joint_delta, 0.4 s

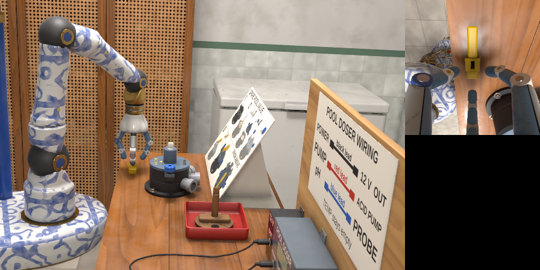R joints -29 0 -1 126 0 55 75, 340 154 893, -1 0 -100, 69 -72 -1, 51, tips 0 -34 146, 29 17 146, -29 17 146. Torso joints 407. Camera -85 -1486 1507, 36 89 -30, 93 -36 6

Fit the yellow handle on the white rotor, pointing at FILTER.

R502515500516503465495499t500500500i500500500m500500500
